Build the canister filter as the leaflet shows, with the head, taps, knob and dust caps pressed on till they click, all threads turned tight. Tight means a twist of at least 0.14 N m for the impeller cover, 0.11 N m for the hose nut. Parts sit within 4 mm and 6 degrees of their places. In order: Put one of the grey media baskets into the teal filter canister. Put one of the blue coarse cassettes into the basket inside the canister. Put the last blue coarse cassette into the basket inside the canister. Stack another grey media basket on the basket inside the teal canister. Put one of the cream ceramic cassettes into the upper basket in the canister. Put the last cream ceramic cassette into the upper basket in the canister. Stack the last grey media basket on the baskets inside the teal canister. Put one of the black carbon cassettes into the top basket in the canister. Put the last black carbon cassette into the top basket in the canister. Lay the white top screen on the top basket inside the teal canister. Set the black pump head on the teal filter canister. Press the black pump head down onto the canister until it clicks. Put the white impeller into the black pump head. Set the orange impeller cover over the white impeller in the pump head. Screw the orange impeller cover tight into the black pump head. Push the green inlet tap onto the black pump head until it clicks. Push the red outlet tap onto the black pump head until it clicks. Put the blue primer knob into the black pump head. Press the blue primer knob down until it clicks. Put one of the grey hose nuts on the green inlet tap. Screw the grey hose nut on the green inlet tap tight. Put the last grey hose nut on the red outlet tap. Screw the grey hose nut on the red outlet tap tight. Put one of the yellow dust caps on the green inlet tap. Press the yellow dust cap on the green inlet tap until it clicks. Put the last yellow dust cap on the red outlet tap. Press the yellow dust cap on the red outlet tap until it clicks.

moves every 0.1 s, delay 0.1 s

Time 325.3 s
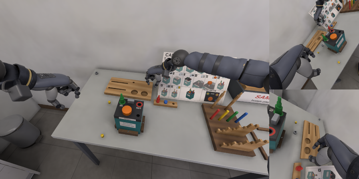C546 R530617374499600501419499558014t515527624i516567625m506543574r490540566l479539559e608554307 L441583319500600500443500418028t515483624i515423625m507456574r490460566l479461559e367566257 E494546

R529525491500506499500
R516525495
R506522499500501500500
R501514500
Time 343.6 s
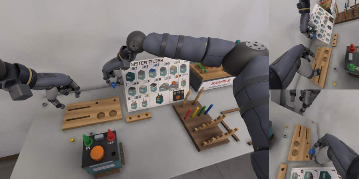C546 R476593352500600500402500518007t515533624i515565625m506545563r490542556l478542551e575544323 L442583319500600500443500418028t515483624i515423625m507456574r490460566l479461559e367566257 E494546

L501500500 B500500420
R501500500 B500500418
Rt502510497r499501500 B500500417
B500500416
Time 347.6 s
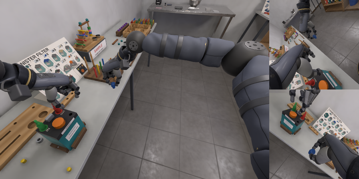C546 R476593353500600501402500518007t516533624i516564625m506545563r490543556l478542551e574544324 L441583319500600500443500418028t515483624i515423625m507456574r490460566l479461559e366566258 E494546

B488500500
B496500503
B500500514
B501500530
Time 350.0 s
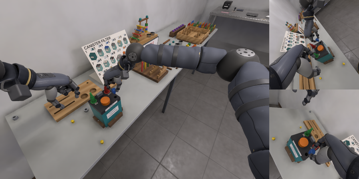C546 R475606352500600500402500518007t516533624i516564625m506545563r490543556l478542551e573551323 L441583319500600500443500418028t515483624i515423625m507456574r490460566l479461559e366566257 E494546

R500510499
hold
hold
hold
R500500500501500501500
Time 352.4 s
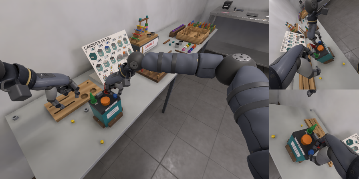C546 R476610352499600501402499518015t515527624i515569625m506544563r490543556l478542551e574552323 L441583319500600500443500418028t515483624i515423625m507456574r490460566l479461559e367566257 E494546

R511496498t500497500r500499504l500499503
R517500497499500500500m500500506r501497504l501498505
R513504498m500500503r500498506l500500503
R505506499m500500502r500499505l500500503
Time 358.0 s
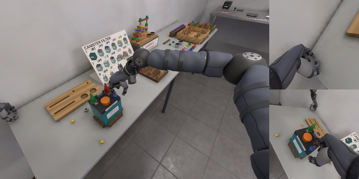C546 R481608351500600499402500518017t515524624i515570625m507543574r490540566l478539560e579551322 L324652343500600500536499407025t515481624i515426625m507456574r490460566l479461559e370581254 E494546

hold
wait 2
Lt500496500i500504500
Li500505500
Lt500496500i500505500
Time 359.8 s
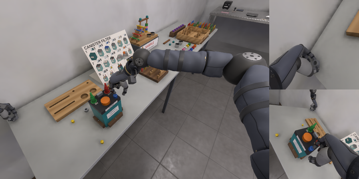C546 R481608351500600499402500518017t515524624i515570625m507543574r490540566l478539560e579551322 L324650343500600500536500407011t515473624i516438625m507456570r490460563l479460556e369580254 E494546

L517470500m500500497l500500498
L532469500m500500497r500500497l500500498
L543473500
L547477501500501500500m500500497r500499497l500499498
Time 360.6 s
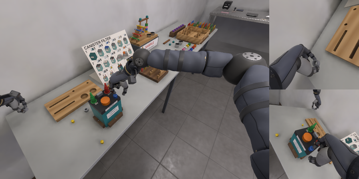C546 R481608352500600499402500518017t515524624i515570625m507543574r490540566l478539560e579551322 L357628344499600500535500406011t515473624i516438625m507456563r490459557l478459552e363568241 E494546

L549478501e500498503
L550479501500501499500r499499499e501500507
L549478502
L549479501
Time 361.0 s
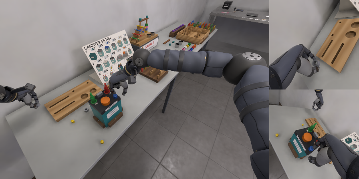C546 R481608352500600499402500518017t515524624i515570625m507543574r490540566l478539560e579551322 L379619344500600500535500406011t515473624i516438625m507455563r490458556l478459551e364568243 E494546

L549479501
L549479501
L549478502499501500500
L549478502
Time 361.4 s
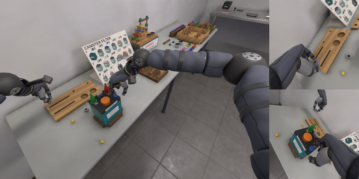C546 R481608352500600499402500518017t515524624i515570625m507543574r490540566l478539560e579551322 L400609345500600500534500406011t515473624i516438625m507455563r490458556l478459551e366572253 E494546

L549478501e512506533
L549479501e515504536
L549479501
L549479501
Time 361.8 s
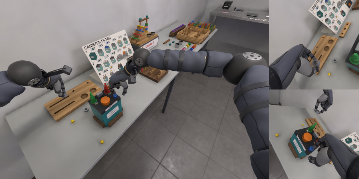C546 R481608352500600500402500518017t515524624i515570625m507543574r490540566l478539560e579551322 L422599345500600500534500406011t515473624i516438625m507455563r490458556l478459551e373574269 E494546

L549479501500501500500
L548480501
L544486501e527493535
L538495501e519487526
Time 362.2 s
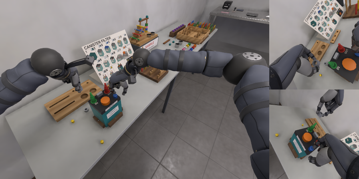C546 R481608351500600499402500518017t515524624i515570625m507543574r490540566l478539560e579551322 L442591346500600500533500406011t515473624i516438625m507455563r490458556l478459551e385573285 E494546

L522508500e510495512
L508517499e501505500
L500514499
L499505500
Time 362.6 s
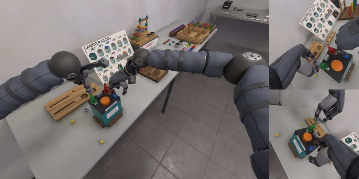C546 R481608352500600499402500518017t515524624i515570625m507543574r490540566l478539560e579551322 L449596346500600500533500406011t515473624i516438625m507455563r490458556l478459551e388573288 E494546

hold
L501500500
hold
L499502500
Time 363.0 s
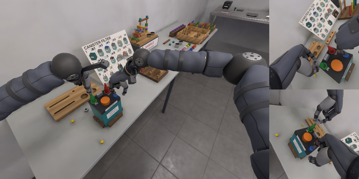C546 R481608351500600499402500518017t515524624i515570625m507543574r490540566l478539560e579551322 L448596346500600500533500406011t515473624i516438625m507455563r490458556l478459551e387573288 E494546

L499504501499500500500
L499506501
L500506500
L500506500500500501500
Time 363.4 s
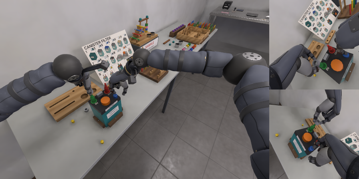C546 R481608351500600499402500518017t515524624i515570625m507543574r490540566l478539560e579551322 L448598346500600499533499406011t515473624i516438625m507455563r490458556l478459551e387574288 E494546

L500505500t502488497r500499499
L500505500
L500505500
L500506500
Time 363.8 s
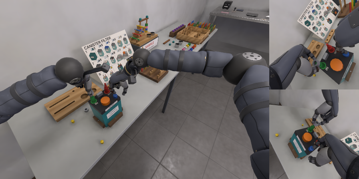C546 R481608352500600499402500518017t515524624i515570625m507543574r490540566l478539560e579551322 L448601346499600499533499406011t516473624i516438625m507455563r490457556l478459551e388575288 E494546

L500506500
L500505499
L500505499
L500505500
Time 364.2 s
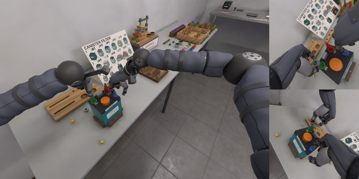C546 R481608352500600499402500518017t515524624i515570625m507543574r490540566l478539560e579551322 L448603346499600499533499406011t516473624i516438625m507455563r490457556l478459551e387576287 E494546

L500506500
L500505500
hold
hold
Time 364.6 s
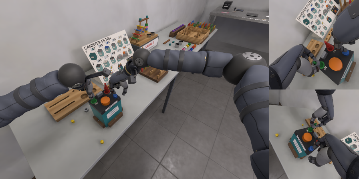C546 R481608352500600500402500518017t515524624i515570625m507543574r490540566l478539560e579551322 L448605346499600499533500406011t516473624i515438625m507455563r490457556l478459551e387577287 E494546

L501502500500510500500
L501502500500521500500t501487497i501511497
L501502499500532500500i502511497
L501502499499542500500
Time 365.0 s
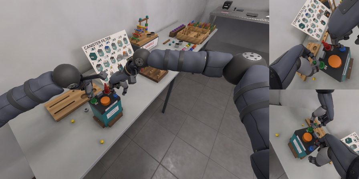C546 R481608352500600500402500518017t515524624i515570625m507543574r490540566l478539560e579551322 L448605346499600499506500400011t516472624i515437625m507455563r490457556l478459551e382576282 E494546

L501502500499547499500t501488497
L501502499500547499500
L501502499500547499500
L500502499500547499500
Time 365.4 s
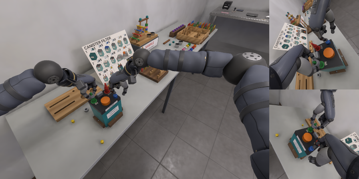C546 R481608352500600500402500518017t515524624i515570625m507543574r490540566l478539560e579551322 L449605346498600500440499420011t516472624i515437625m507455563r490457556l478459551e377574275 E494546

L500502499500547499500
L500502500500548500500
L500502500500548500500
L500502499500546499500
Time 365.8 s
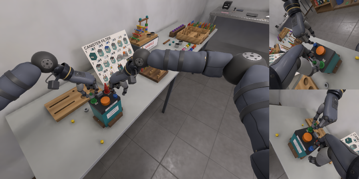C546 R481608352500600500402500518017t515524624i515570625m507543574r490540566l478539560e579551322 L448605346498600501403499478011t516472624i516437625m507455563r490457556l478459551e381575281 E494546

L500502499500537499500e517498521
L500501500500527500500
L500501499499515500500
hold
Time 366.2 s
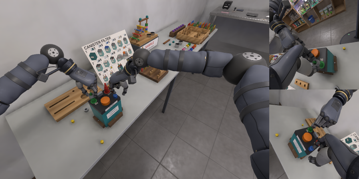C546 R481608352500600500402500518017t515524624i515570625m507543574r490540566l478539560e579551322 L448605345500600501402500518011t516472624i516437625m507455563r490457556l478459551e387574287 E494546

L500502500500501500500
hold
Lt500491498i501509498
L500501501499500500500t500497499i500503499
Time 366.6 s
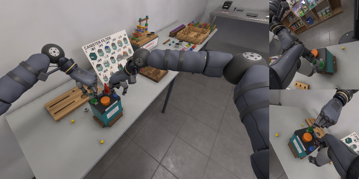C546 R481608352500600500402500518017t515524624i515570625m507543574r490540566l478539560e579551322 L448605346500600501402500519011t516472624i515437625m507455563r490457556l478459551e387574287 E494546

L500500501499499500500t500501500i500499500
L500500501499494500500t500502500i500498500
L500500501500485500500t500503500i500497500
L500500500500469501500t500504500i500496500
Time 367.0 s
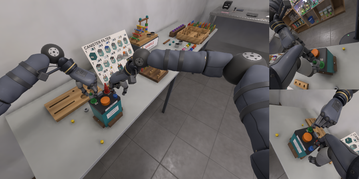C546 R481608351500600499402500518017t515524624i515570625m507543574r490540566l478539560e579551322 L448605346500600500400500508014t516474624i515435626m507455563r490457556l478459551e385574286 E494546

L500500499500455501500
L500500499500451500500t500501500i500496500m500501504r500502502l500501502
L500500499500452499500t499500500m500502507r500502506l500502505
L501500500500452499500m500502508r500500505l500501504
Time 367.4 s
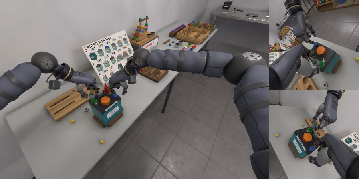C546 R481608352500600500402500518017t515524624i515570625m507543574r490540566l478539560e579551322 L448605346499600499418499442019t516477624i515430625m507456567r490459558l478460553e377573276 E494546

L501500501500452500500m499500506r500501503
L501500501500451500500m499499504r500500502l501500502
L500499500501448500500m500500502r500500502
L500499500501447500500m500500502r500500502
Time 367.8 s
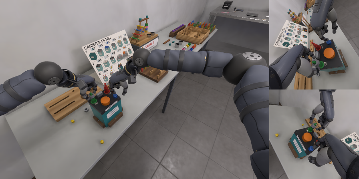C546 R481608352500600499402500518017t515524624i515570625m507543574r490540566l478539560e579551322 L448605346500600499479499402019t515477624i515429626m506457573r490459562l479460557e378574277 E494546

L500499501500447500500r500500502l500500502
L500500501500454501500r500500502
L500500501499465501500r500500502l500500502
L499500500499478501500r500500502e514499515
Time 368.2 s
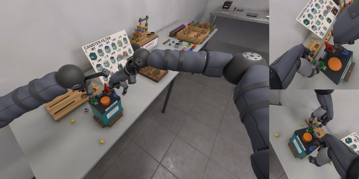C546 R481608351500600499402500518017t515524624i515570625m507543574r490540566l478539560e579551322 L448605346501600500544500410019t515477624i515429626m506457574r490459565l478460559e389578288 E494546

hold
L499500499
hold
L501500500500500500500i500501500
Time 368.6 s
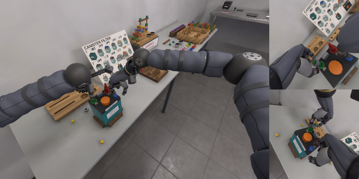C546 R481608352500600500402500518017t515524624i515570625m507543574r490540566l478539560e579551322 L448605346500600500551500414019t515477624i515429626m506457574r490459566l478460559e390577290 E494546

Lt500496501i500505500
hold
Lt500496500i500505500
Lt500494500i500505500
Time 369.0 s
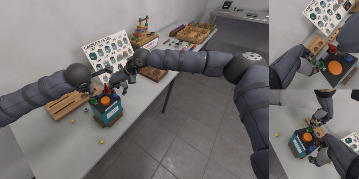C546 R481608352500600499402500518017t515524624i515570625m507543574r490540566l478539560e579551322 L448605346500600500551500414013t515473625i515434626m506457574r490459566l478460559e390577290 E494546

Lt500494500i500505500
Lt500499499i500502499
Lt500494498i501507498m500500499r500500499
Lt501490496i502511496m500500497r500500497l501500497
Lt501487496i502513496
L500500500m500500497r500500497
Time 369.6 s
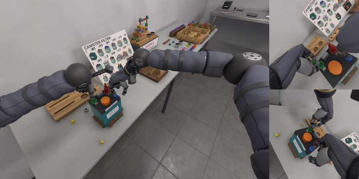C546 R481608351500600499402500518017t515524624i515570625m507543574r490540566l478539560e579551322 L448605346500600500551500414010t515471624i516436625m506457572r490459564l479460558e391577290 E494546

L500500500500506500500m500500497r500500497l501500498
L499500499500516500500m500500497l500500498
L499500499500530500500m500500497r500500497l500500498
L499500499499542500500
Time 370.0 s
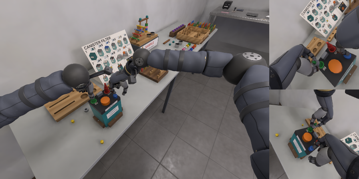C546 R481608351500600499402500518017t515524624i515570625m507543574r490540566l478539560e579551322 L448605346500600500536500407010t516471624i516436625m506457569r490459561l479460555e385576285 E494546

L499500499500549500500m500500497r500499497l500499498e473490470
L499500499500551499500
L499500499500550499500m500500497r500499498l500499498
L500500500500548499500
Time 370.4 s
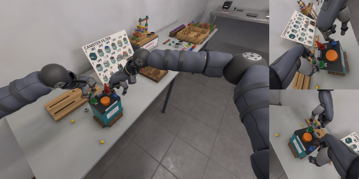C546 R481608352500600499402500518017t515524624i515570625m507543574r490540566l478539560e579551322 L448606346499600499465499406009t516471624i516436625m506456565r490459558l478459553e376572274 E494546

L500500500500547499500m500499498r500499498l500499498
L499500500500547499500
L499500500500547500500
L500499500500549500500
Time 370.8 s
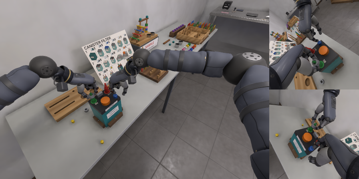C546 R481608352500600500402500518017t515524624i515570625m507543574r490540566l478539560e579551322 L448606346499600500412499452010t516471624i516436625m506456563r490458556l478458551e378573277 E494546

L500499500500548500500
L500499500500538499500
L500499500500526500500
L500499499500513500500
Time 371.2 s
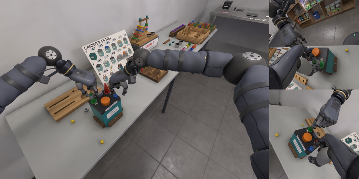C546 R481608351500600499402500518017t515524624i515570625m507543574r490540566l478539560e579551322 L448606345500600500401500512010t516471624i516436625m506455563r490458556l478458551e386574286 E494546

Lt499488497i502513496r499499500
hold
L500499500500500501500
hold
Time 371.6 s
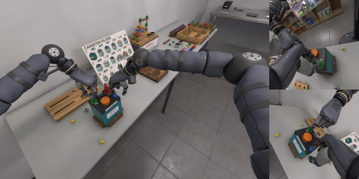C546 R481608351500600499402500518017t515524624i515570625m507543574r490540566l478539560e579551322 L448606345500600500402500519010t516471624i516436625m506455563r490457556l478458551e387574287 E494546

Lt500492498i501509498
L501499500t500498500i500502500
L501499501500498500500t500501500i500499500
L501499501500493500500t500502500i500498500
L500500500500483500500t500503500i500496500e488498488
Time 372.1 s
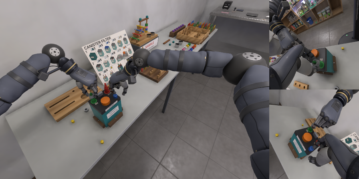C546 R481608352500600499402500518017t515524624i515570625m507543574r490540566l478539560e579551322 L448605346500600500401500517013t516473624i516435625m506455563r490457556l478458551e387574287 E494546

L500500500500466500500
L500500500500453500500
L500500499500451500500t500502500i500499500m500501504r500500503l500501501
L500500499500452500500i500499500
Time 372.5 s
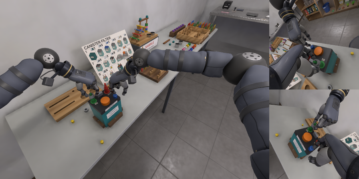C546 R481608352500600499402500518017t515524624i515570625m507543574r490540566l478539560e579551322 L448605346499600500407499463017t516475624i516431626m506456563r490457556l478458551e378572277 E494546

L500500500500452500500m500500506r500500503l501502505
L501500500500452500500t499501500m500500506r500502505l500501504
L500500500500451500500m500500506r500501504l501501503
L500499500501450500500i499499500m500500502r500500502l500500502
